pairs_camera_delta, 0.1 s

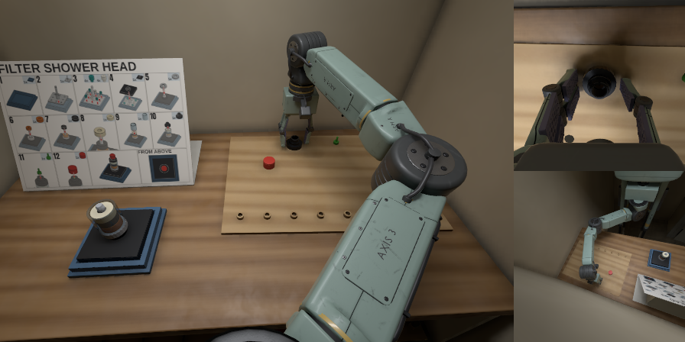R 112 -96 725, 0 73 69, 100 -2 2, 58. Base. Head -3 43. Camera 464, 0 -73 -69

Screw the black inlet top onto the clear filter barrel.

position x=+0 y=+5 z=+5 rotation rx=+0.0 ry=+0.0 rz=-0.1
